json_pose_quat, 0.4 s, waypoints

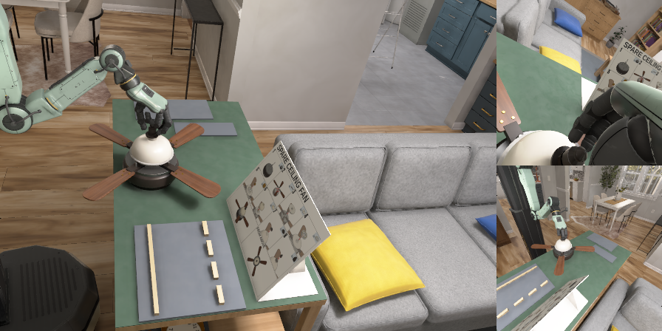R 501 -79 214, -1 -1 -100, 86 -51 0, 35, tips 19 28 148, 31 82 150, 8 83 150, -13 48 75. Base. Camera 172 -1248 1014, 43 68 -60, 89 -42 16
{"arm": {"position": [0.501, -0.079, 0.214], "rotation": [0.002, 0.869, 0.494, -0.005], "gripper": 0.035, "thumb": [0.019, 0.028, 0.148], "index": [0.031, 0.082, 0.150], "middle": [0.008, 0.083, 0.150], "ring": [-0.013, 0.048, 0.075]}, "base": [0.000, 0.000, 0.000]}

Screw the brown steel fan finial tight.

{"arm": {"rotation": [0.001, 0.688, 0.726, -0.005], "thumb": [0.019, 0.029, 0.148], "index": [0.031, 0.083, 0.150], "ring": [-0.014, 0.048, 0.079]}, "base": [0.000, 0.000, 0.001]}
